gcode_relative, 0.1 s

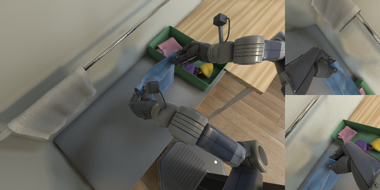R 477 -168 290, 56 64 -52, 47 -77 -43, 1, tips 15 35 126, 21 51 126, 3 51 126, -13 47 122, -28 49 110. L 479 12 292, 56 -64 -53, -47 -77 44, 0, tips 15 -39 125, 23 -52 126, 4 -51 127, -12 -47 122, -28 -49 110. Camera 315 171 775, 28 -28 -92, -74 -67 -3

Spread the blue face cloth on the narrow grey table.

T1 G91 G1 X11.9 Y4.9 Z-3.5 A0.0 B-1.4 C0.0 S0.0
T2 G91 G1 X11.3 Y5.1 Z-3.3 A0.0 B-1.3 C0.0 S0.1
